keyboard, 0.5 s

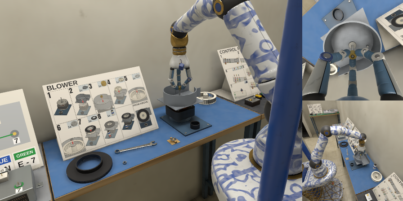R 107 359 989, -1 100 -1, -86 -1 52, 14, tips 0 -15 146, 14 7 145, -12 7 145. Base. Camera 1351, -3 39 92, 100 7 0

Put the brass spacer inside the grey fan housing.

> f38 x14
